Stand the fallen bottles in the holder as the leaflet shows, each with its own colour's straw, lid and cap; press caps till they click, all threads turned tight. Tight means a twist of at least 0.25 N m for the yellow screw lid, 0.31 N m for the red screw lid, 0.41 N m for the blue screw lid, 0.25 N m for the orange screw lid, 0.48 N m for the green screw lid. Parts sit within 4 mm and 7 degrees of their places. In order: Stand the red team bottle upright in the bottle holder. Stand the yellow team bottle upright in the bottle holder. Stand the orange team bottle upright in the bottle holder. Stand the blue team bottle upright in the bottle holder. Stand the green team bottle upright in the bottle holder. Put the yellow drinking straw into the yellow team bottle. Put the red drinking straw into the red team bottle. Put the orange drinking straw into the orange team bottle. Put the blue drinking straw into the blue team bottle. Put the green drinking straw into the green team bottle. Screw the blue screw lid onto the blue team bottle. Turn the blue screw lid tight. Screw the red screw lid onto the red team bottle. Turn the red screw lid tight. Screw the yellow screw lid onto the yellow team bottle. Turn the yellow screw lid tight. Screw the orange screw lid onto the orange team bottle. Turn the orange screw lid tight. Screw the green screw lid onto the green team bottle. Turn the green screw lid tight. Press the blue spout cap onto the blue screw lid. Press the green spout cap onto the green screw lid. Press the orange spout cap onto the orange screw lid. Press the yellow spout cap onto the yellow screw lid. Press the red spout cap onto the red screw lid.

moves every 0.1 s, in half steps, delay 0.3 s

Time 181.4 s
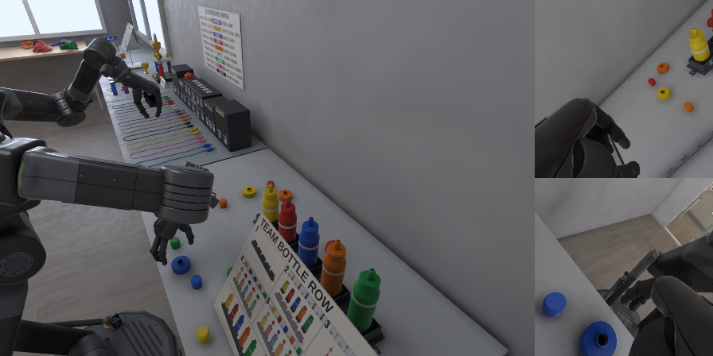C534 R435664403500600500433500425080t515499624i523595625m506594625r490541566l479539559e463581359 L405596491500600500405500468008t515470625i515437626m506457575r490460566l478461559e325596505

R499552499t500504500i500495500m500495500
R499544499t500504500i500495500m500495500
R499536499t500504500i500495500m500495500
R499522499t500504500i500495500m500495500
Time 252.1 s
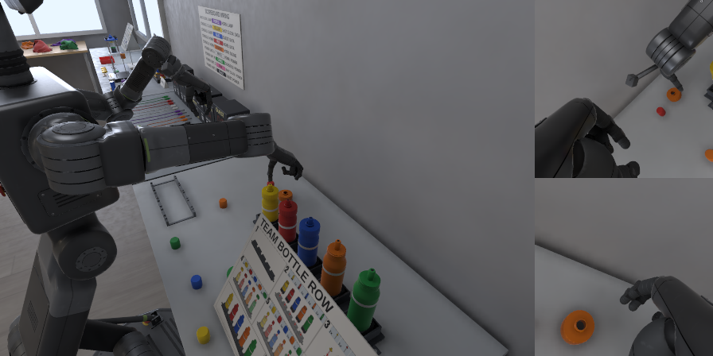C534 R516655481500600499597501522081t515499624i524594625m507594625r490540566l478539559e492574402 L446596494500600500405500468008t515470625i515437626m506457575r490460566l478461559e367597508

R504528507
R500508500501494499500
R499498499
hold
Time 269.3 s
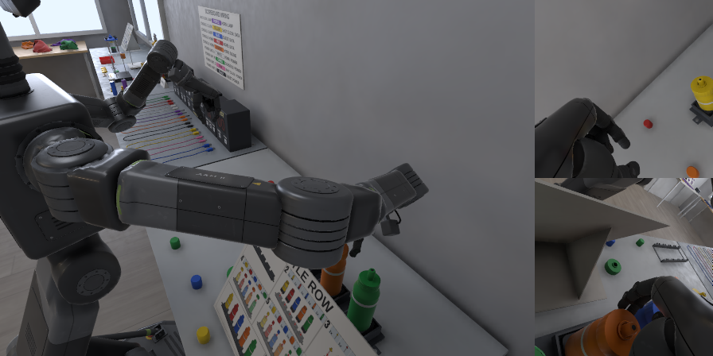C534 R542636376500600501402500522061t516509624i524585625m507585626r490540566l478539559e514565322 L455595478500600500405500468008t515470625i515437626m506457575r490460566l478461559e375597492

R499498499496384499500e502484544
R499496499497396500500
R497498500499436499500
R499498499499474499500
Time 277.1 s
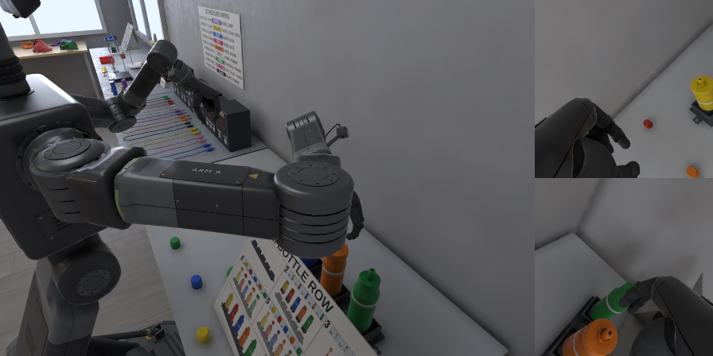C534 R541617380500600501565500424068t515506624i523589626m507588625r490540565l479539560e514560322 L455596478500600500405500468008t515470625i515437626m506457575r490460566l478461559e375597492

R489440531499436499500
R489448528499444499500
R489450528500452500500
R489456526500462500500
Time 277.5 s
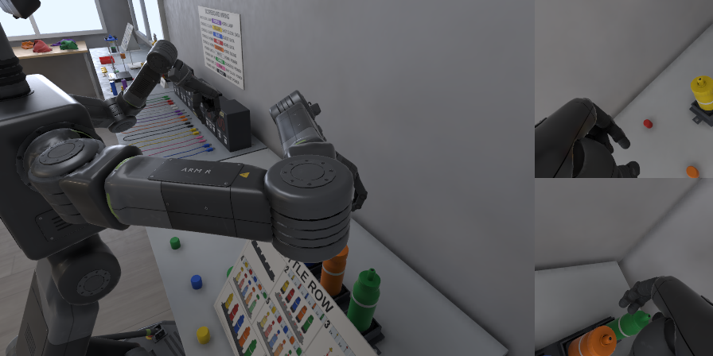C534 R539605386500600500594500465068t515506624i523589626m507588625r490540566l479539560e512555316 L455595478500600500405500468008t515470625i515437626m506457575r490460566l478461559e375597492

R493470516501478499500
hold
hold
hold
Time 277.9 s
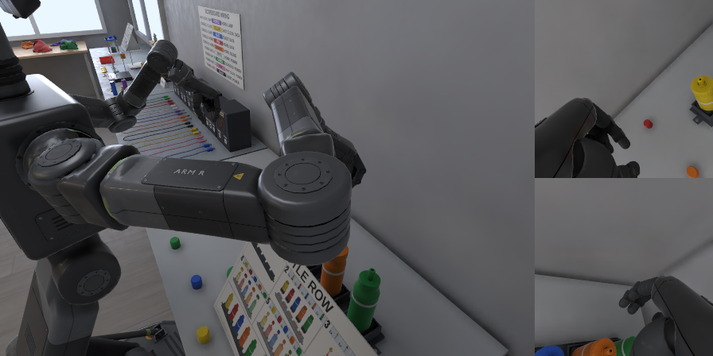C534 R538596391501600500600499494068t515506624i523589626m507588625r490540566l479539560e511553314 L455596478500600500405500468008t515470625i515437626m506457575r490460566l478461559e375597492

B498500498
B489502489
B476506475
B466509464
B465509464
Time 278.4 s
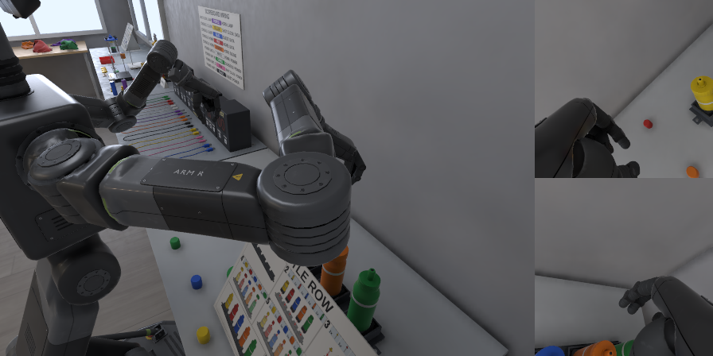C534 R538596391501600500600499496068t515506624i523589626m507588625r490540566l479539560e511553313 L455596478500600500405500468008t515470625i515437626m506457575r490460566l478461559e375597492

B475506475
hold
hold
hold
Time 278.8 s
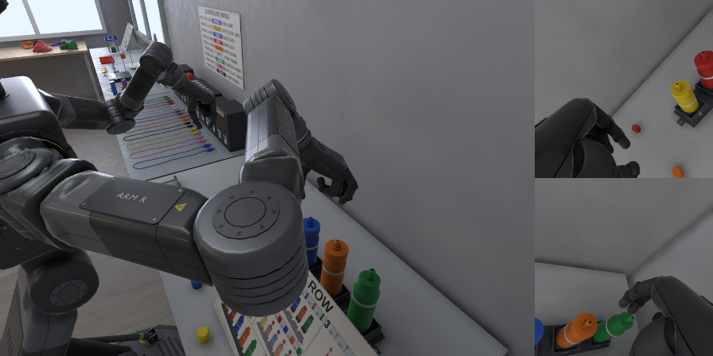C534 R527596372501600500599499487068t515506624i523589626m507588625r490540566l479539560e494553296 L452595466500600500403500476008t515470625i515437626m506457575r490460566l478461559e374597488

hold
hold
hold
hold
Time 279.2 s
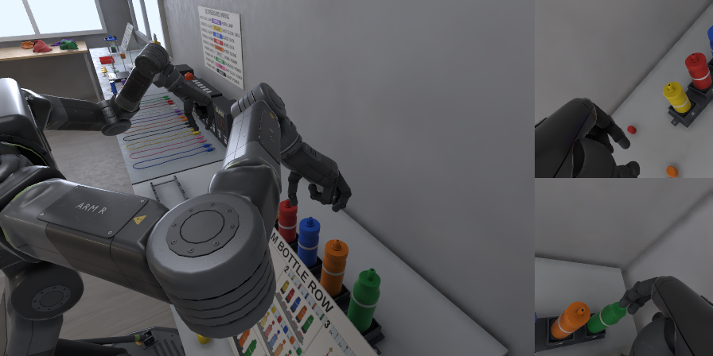C534 R526596370501600500599499486068t515506624i523589626m507588625r490540566l479539560e491553295 L453596465500600500402500478008t515470625i515437626m506457575r490460566l478461559e374597487

hold
hold
hold
hold
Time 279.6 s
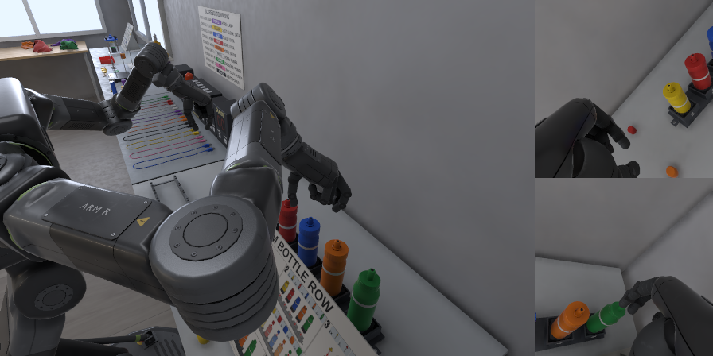C534 R524595369501600501599499486068t515506624i523589626m507588625r490540566l479539560e490553294 L451595463500600500402500478008t515470625i515437626m506457575r490460566l478461559e374597487

R467492520492492504500t500495500i500505500m499506500
R437486542485484506500t500494500i500506500
R411482565477476510500m500505500
R404484574473474512500e525462598
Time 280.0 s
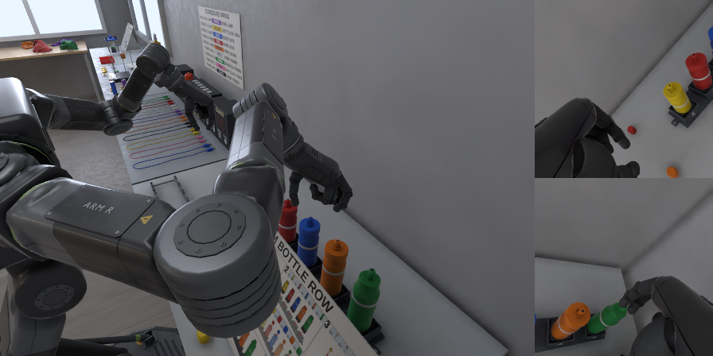C534 R525596370501600500599499486068t515506624i523589626m507588625r490540566l479539560e490553294 L452596464500600500402500478008t515470625i515437626m506457575r490460566l478461559e374597487

R396492581470474515500e517438615
R396504581472476513500e501416625
R403526579474484510500e489416631
R412548576478492508500e484446637
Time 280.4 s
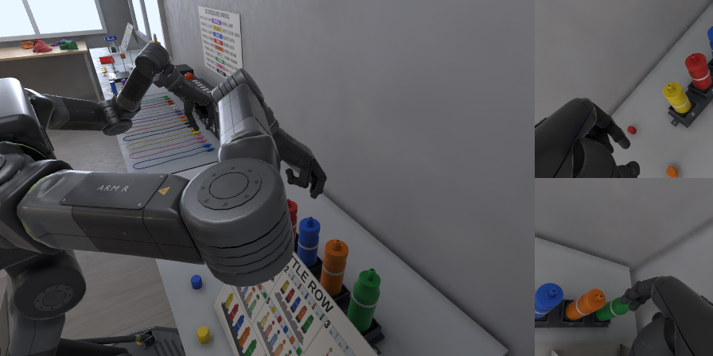C534 R511594380496599487600504499080t515500624i523594626m506594626r490540566l479539560e495549308 L452595464500600500402500478008t515470625i515437626m506457575r490460566l478461559e374597487

R431574568484502508500e488496628
R449594562489510504500
R469612549496520499500
R485616539499530494500
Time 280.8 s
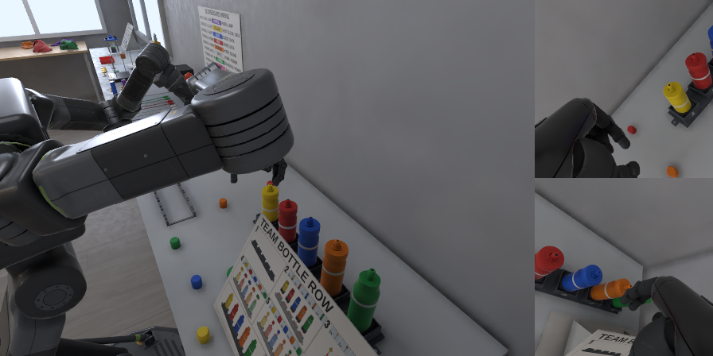C534 R492598395491594468599512509080t515500624i523595626m507594626r490540566l479539560e494534333 L452596464500600500402500478008t515470625i515437626m506457575r490460566l478461559e374597487

R491624528506540489500e493576571
R490622520511548486500e490576558
R488620506516556482500
R485618490519562479500
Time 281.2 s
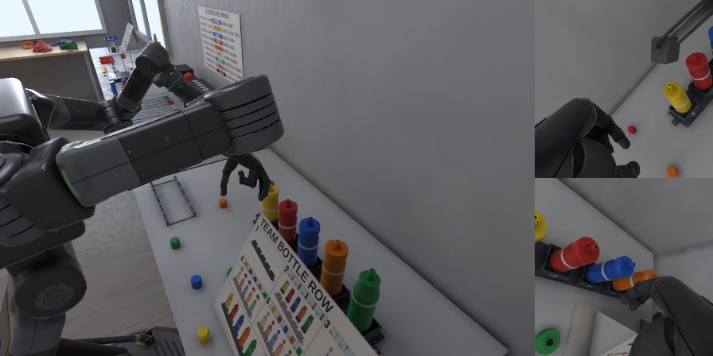C534 R485619406486593465599513496080t515500624i523594626m507594626r490540566l479539560e493544354 L452596464500600500402500478008t515470625i515437626m506457575r490460566l478461559e374597487

R480598464520562478500
R476580440520558478500
R477560429520550480500
R479550433518544484500
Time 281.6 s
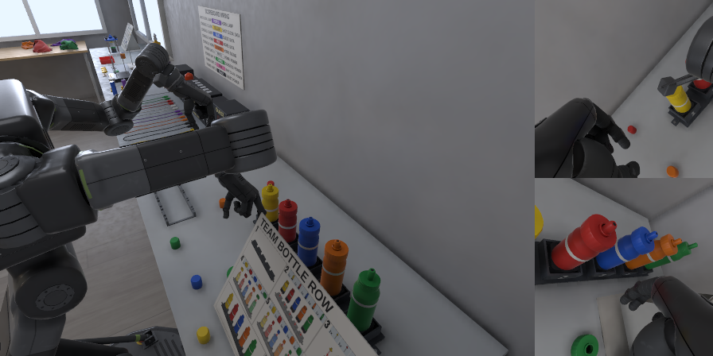C534 R483643409486597478592504461080t515500624i523595626m507594626r490540566l479539560e491560364 L452596464500600500402500478008t515470625i515437626m506457575r490460566l478461559e374597487

R483550451515536487500e503594441
R489550469511532489500e487644426
R498536480506520492500e481618440
hold
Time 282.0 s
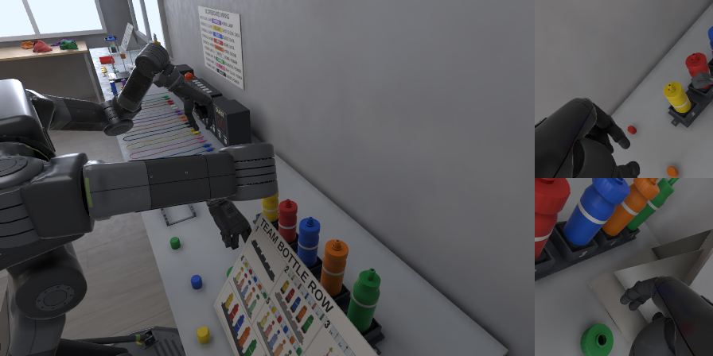C534 R479657397495600494573500432080t515500624i523594626m507594626r490540566l479539560e493571358 L452595464500600500402500478008t515470625i515437626m506457575r490460566l478461559e374597487

R500498500501502498500
hold
hold
R498522499t500505500i500497500m500495500
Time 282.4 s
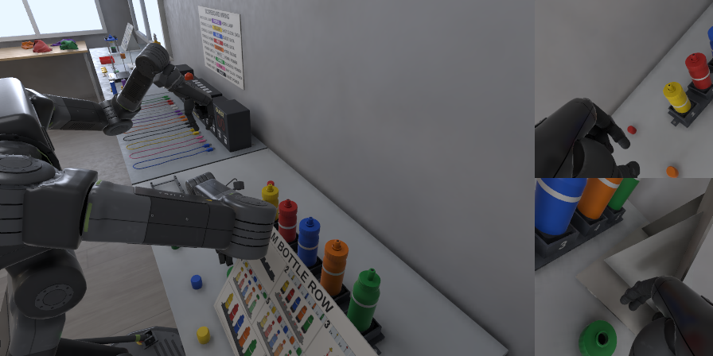C534 R478665393500600500562500422080t515500624i523595626m507594626r490540566l479539560e491591347 L452595464500600500402500478008t515470625i515437626m506457575r490460566l478461559e374597487

R498546496
R498558496t500505500i500497500m500495500
R498552499t500505500i500497500m500495500
R498544499t500505500i500497500m500495500
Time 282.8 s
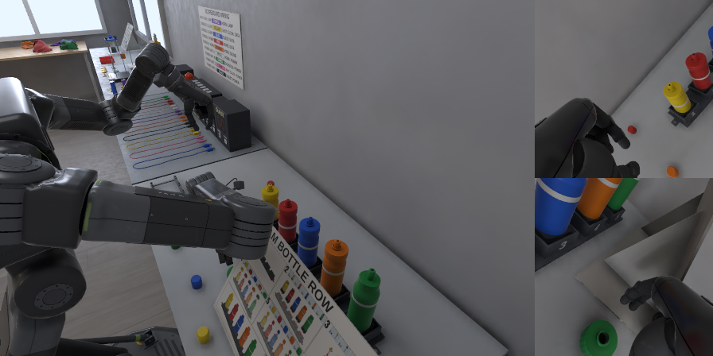C534 R478666394500600500562500421078t515501624i523594626m507593626r490540566l479539560e490592348 L452596464500600500402500478008t515470625i515437626m506457575r490460566l478461559e374597487

R498534499t500505500i500497500m500495500
R498520499t500504500i500497500m500495500
Rt500504500i500497500m500495500
R500500497t500504500i500497500m500495500
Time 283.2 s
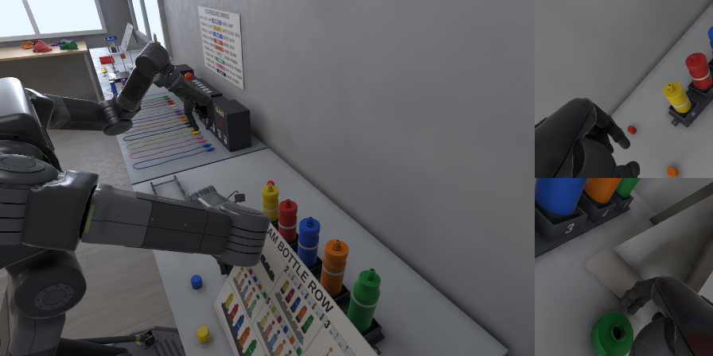C534 R477677393500600500562500421066t515508624i523590626m506586626r490540566l479539560e488597349 L452596464500600500402500478008t515470625i515437626m506457575r490460566l478461559e374597487

Rt500504500i500497500m500495500
Rt500504500i500496500m500494500
R498498499t500499500i500496500m500500499
Ri500496500
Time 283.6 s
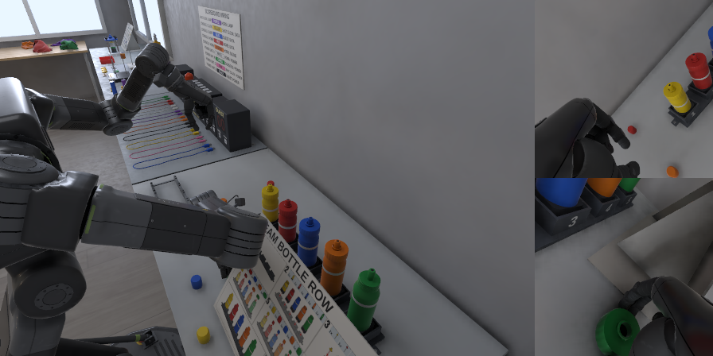C534 R477679393500600500562500421056t515512624i523586626m506580626r490540566l479539560e487599349 L452596464500600500402500478008t515470625i515437626m506457575r490460566l478461559e374597487

Ri500496500
Ri500495500
Ri500495500
Rt500507499i500497499m500498500
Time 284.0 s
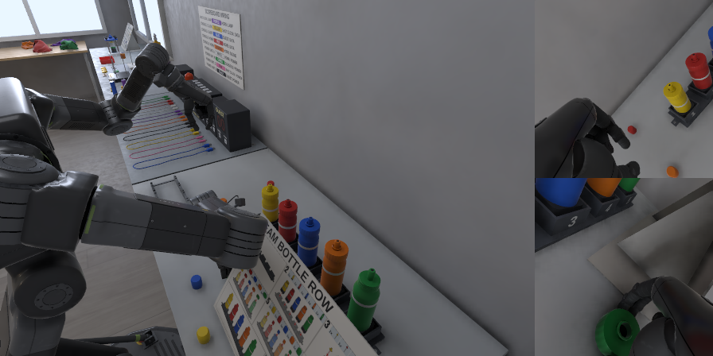C534 R477680393500600500562500421054t515512624i523581626m506579625r490540566l479539560e487599349 L452596464500600500402500478008t515470625i515437626m506457575r490460566l478461559e374597487

Rt501523496i499491498m500491498r500500498l500500498
R500500497t503536492i499484497m499484496r500500497
Rt504538490i498480496m499483495l501500497
Rt504538489i498478495m499481494r500500497
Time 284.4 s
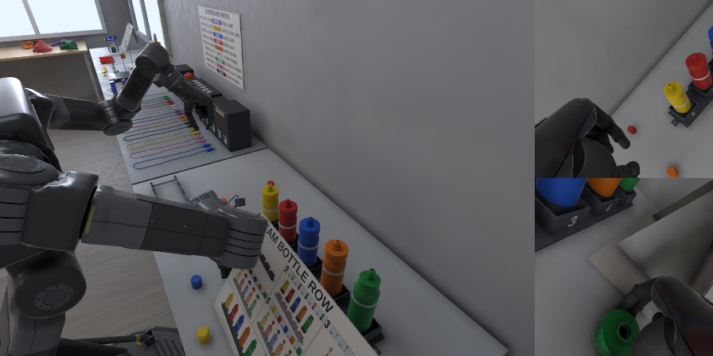C534 R477680393500600500562500421052t515511624i523578626m506579625r490540566l479539560e487599349 L452596464500600500402500478008t515470625i515437626m506457575r490460566l478461559e374597487

Rt504538489m500481495r500500497l501501497
hold
R502478501r500500497l500500498e509484502
R503442505501498498500l500500498e517466501
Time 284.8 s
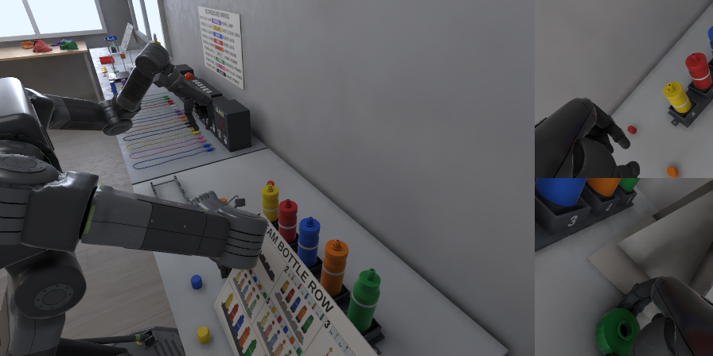C534 R477680393500600500562500421048t515515624i523578625m506577624r491540562l479539557e487599349 L452596464500600500402500478008t515470625i515437626m506457575r490460566l478461559e374597487

R515406517501494498500
R530390536500488500500t503539488r499501498l500501498
R546388554500484500500
R553392565500480500500e515430530
